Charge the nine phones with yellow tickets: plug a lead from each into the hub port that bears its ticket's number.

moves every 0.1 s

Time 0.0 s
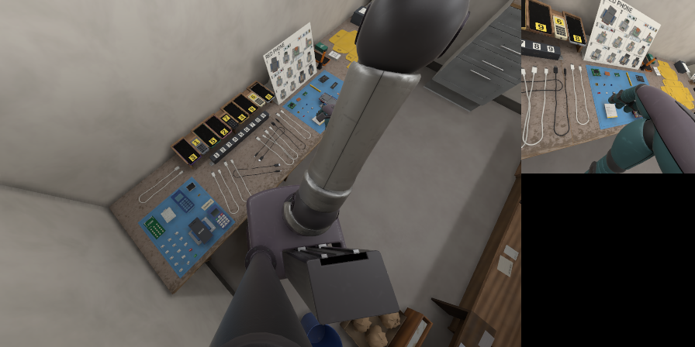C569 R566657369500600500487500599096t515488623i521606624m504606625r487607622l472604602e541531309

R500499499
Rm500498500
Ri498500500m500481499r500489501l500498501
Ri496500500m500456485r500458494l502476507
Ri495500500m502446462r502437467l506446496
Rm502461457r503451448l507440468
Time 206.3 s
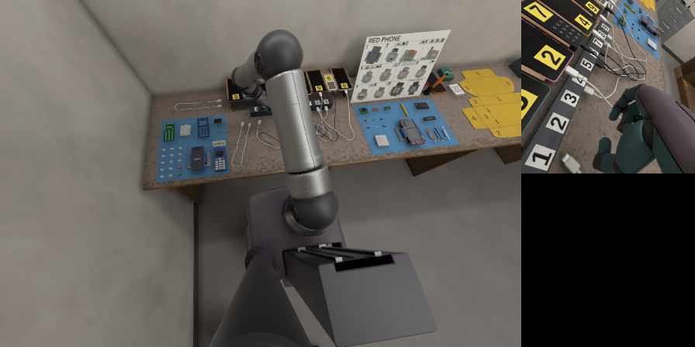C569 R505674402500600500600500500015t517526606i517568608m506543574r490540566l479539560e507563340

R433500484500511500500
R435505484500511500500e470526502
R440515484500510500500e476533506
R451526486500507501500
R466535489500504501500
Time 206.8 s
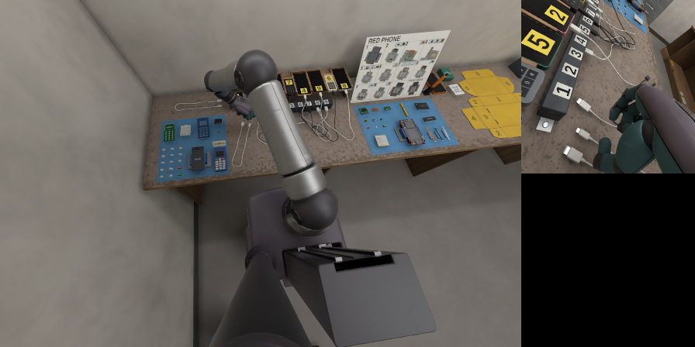C569 R480678396500600500599500485015t517526606i517568608m506543574r490540566l479539560e496574342

R479535492
R489530494
R494521495
hold
hold
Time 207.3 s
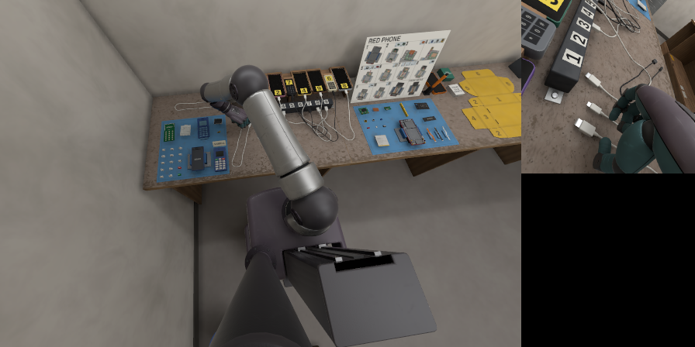C569 R474690394500600500599500484015t517526606i517568608m506543574r490540566l479539560e492583343

R501501499500500500500
hold
hold
R500506505500501500500
R500512509
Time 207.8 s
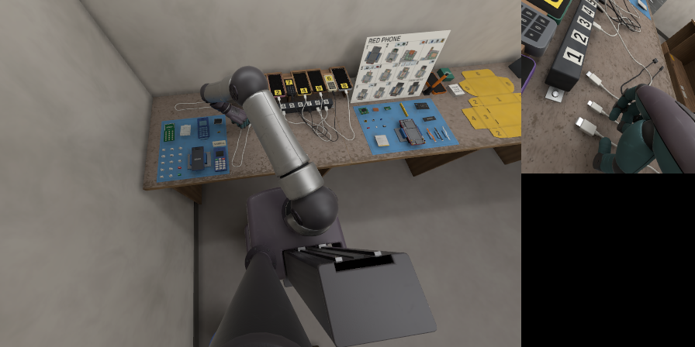C569 R474690394500600500599500484015t517526606i517568608m506543574r490540566l479539560e491584343

R500517510
R501516507500501500500
R501512503e504515505
R501507501e505511505
R497504501
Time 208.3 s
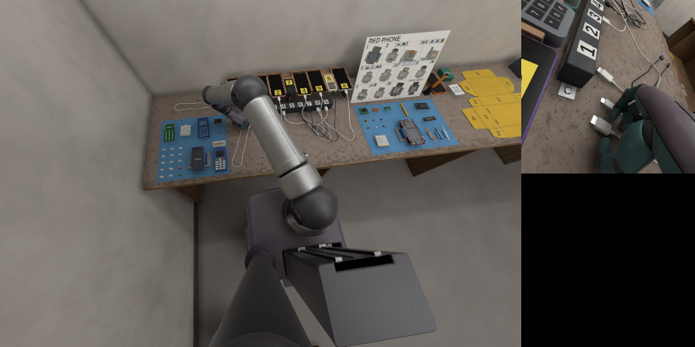C569 R473696397500600500598500482015t517526606i517568608m506543574r490540566l479539560e492592346

R494504501
R494505501
R496506501
R499506500
hold
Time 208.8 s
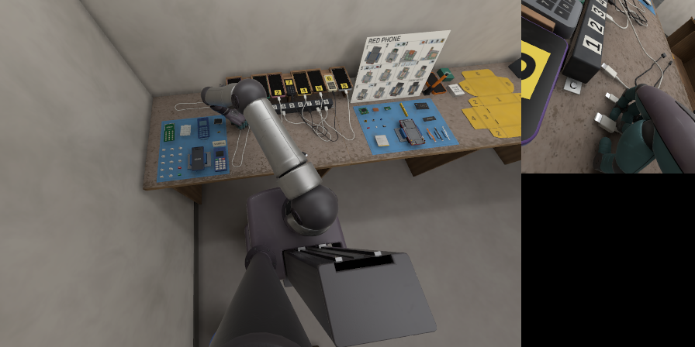C569 R471698398500600500598500482015t517526606i517568607m506543574r490540566l479539560e491595346

hold
Rt500504501i500496501
hold
Ri500496501
Rt501503500i500496501
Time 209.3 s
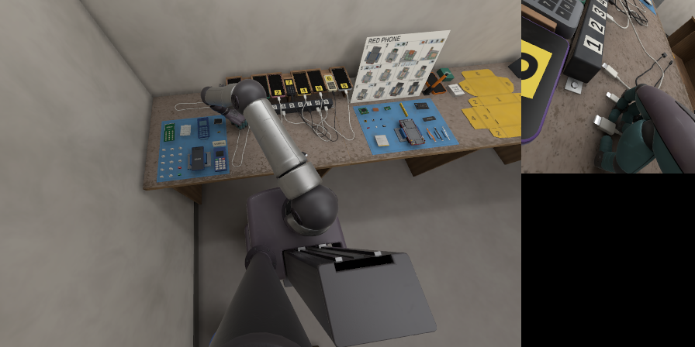C569 R471698399500600500598500482010t517529606i518564607m506543574r490540566l479539560e491596346

Ri500496501
Rt501502500i500496501
Rt500503501i500496501
Ri500496501
Rt500503500i500496501
Rt500501499i500498499
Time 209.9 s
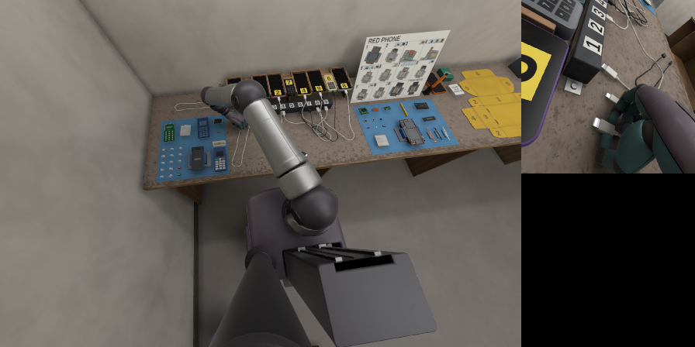C569 R471698399501600500598499482005t517532607i518561608m506543574r490540566l479539560e491596346

Rt501506497i501494497m500500497r500500497l500500498
Rt502510495i502490495l501500497
Rt502510495m500500497r500500497
Rt501511495i502489495m500500497r500500497l501501497
Rm500500497r500500497
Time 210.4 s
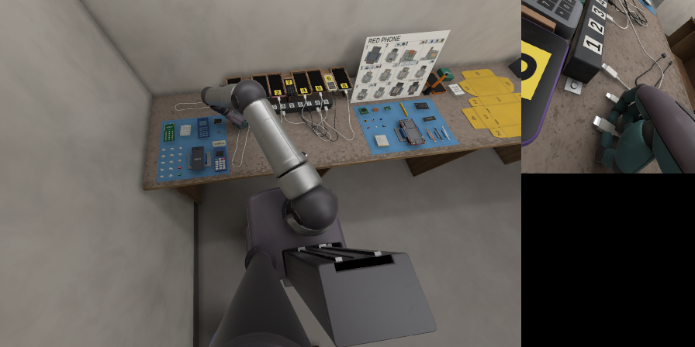C569 R471698399501600500598499482004t518533605i518561606m506543570r490540562l479539556e491596346

Rm500500497r500500497l500500498
Rm500500497r500500497l500500498
hold
Rm500500497r500501498l500501498
R500500498
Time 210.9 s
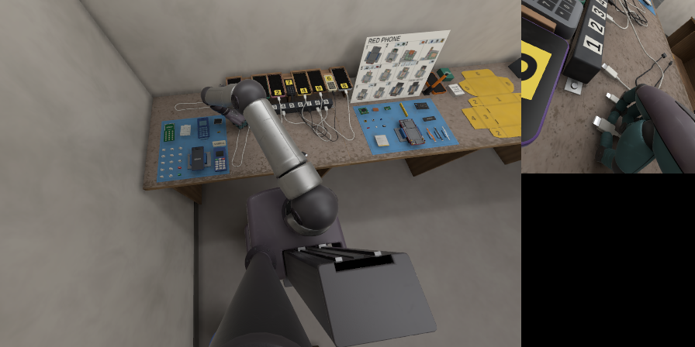C569 R471698399501600500598499482004t518533606i518561607m507544565r490541558l479540553e491596346

R501494499
R504485498500499501500m500501498r499501498l500501499
R509473497
R522466496500496500500
R538467496500493500500i502488494r500502499l500500499
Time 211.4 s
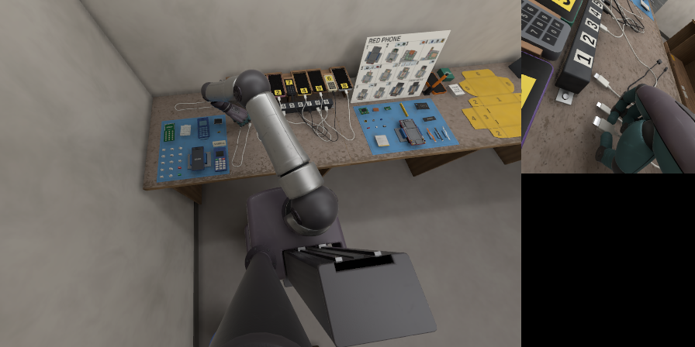C569 R475690397500600500599500485004t518533606i518560607m507545563r490542556l478542551e493588346

R553474498500489500500
R563482500500487500500e533455496
R567488502500485500500e533461496
R569492503499485500500e533467495
R569496505499486500500
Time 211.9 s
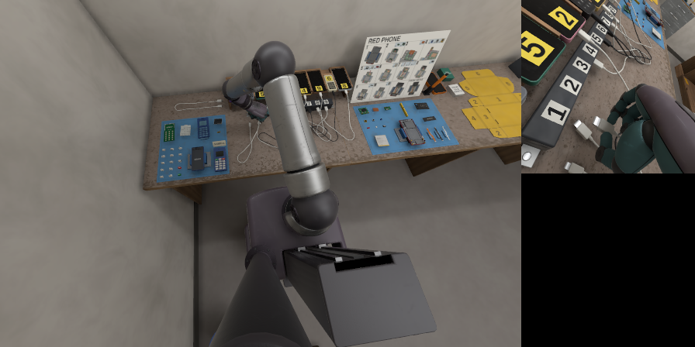C569 R500684398500600500600500504004t518533606i518560608m507545563r490543556l478542551e506570344

R567503507500489500500
R557511509501492500500
R543519512502495500500
R527522514503498500500
R515520513t501513494
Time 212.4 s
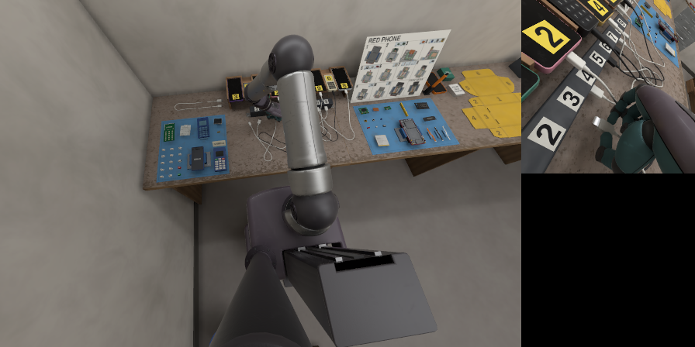C569 R519690403500600501599500513004t518533606i518560608m507545563r490543556l478542551e516568346

R506514510503500500500
R503508505
hold
hold
hold
hold
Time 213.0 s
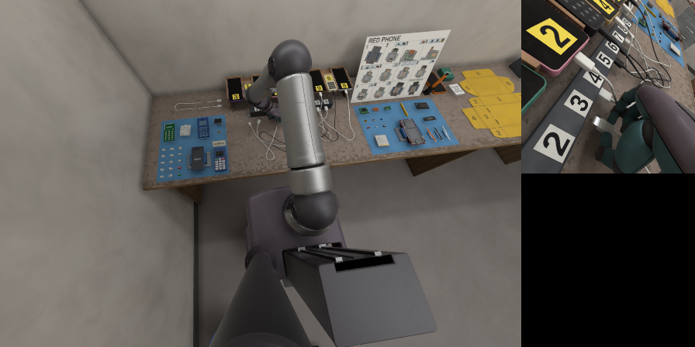C569 R520693405500600503599500513004t518533606i518560608m507545563r490543556l478542551e516572348

R500499503498500498500
R499499506497500496500
R498500507497500496500
R499500506
R500500504
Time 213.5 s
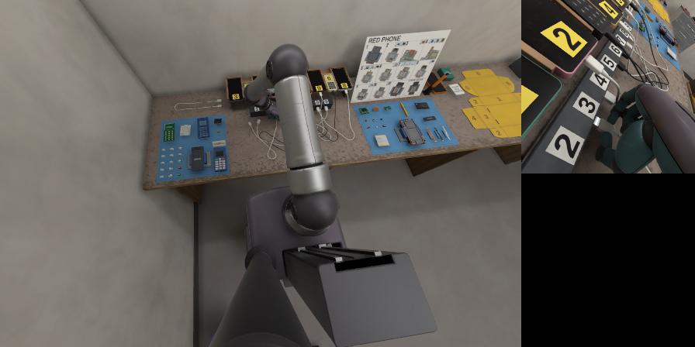C569 R519693407504600500599496513004t518533606i518560608m507545563r490543556l478542551e515575349

hold
R500499502500500499500
R500499502
R500499503500500498500
R500499505501500498500
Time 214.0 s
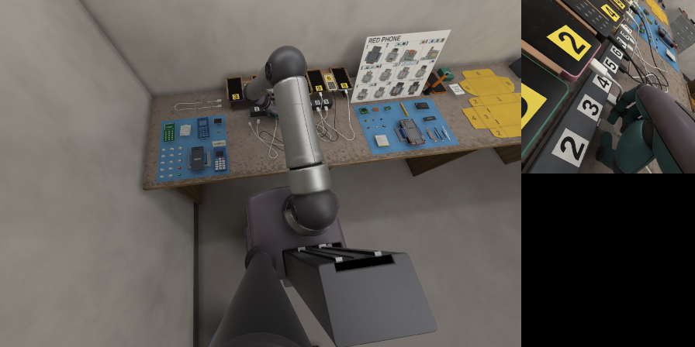C569 R519693408505600500599495513004t518533606i518560608m507545563r490543556l478542551e514576349

R500500506501500498500
R499500507501500498500
R500499506
hold
R500499503
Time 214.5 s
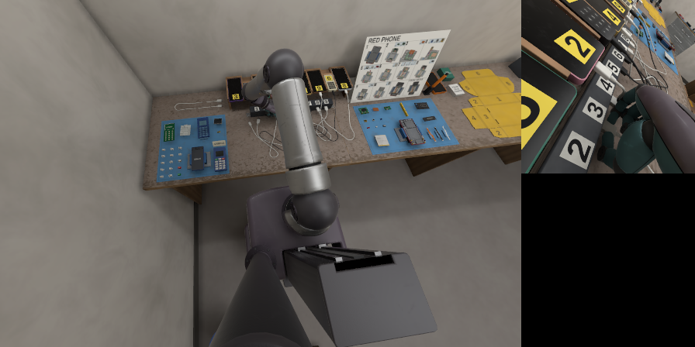C569 R519693410508600501599492513003t516534606i518560608m507545563r490543556l478542551e513578350

hold
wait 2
R500499504t504517490i504482489r500500501
R499498505t504522486i505477484
R499498506t504523486
R498498508
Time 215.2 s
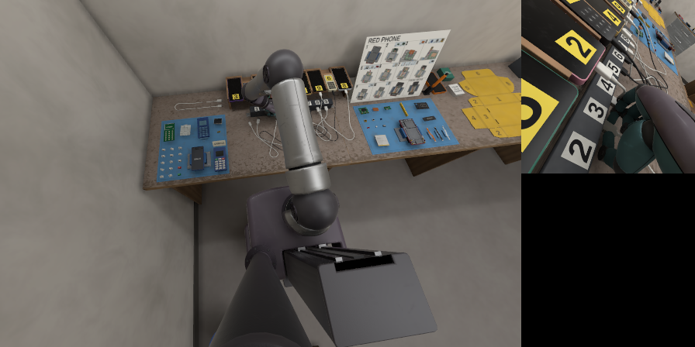C569 R519693411508600501599492513002t515535605i518560608m507545563r490543556l478542551e513578350

Rr500500499
Rt506522486i505477483
hold
hold
hold
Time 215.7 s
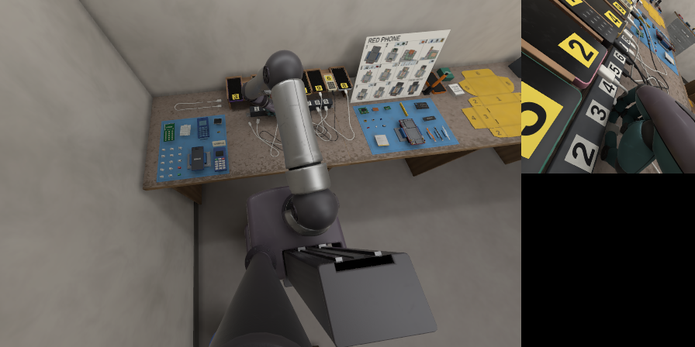C569 R519693412508600501599492512001t513537605i518560608m507545563r490543556l478541551e513579351

R500499501t507521487i505477484
R501499499500500500500t506513493i503485490m500500503r500498502l500500502
Rt505500501i501497497m500498507r500499503l501499503
R500500499t504493502i499505500m500499508r500499506l501499506
Rt504492502i499505500m500499507r500499505l500499504
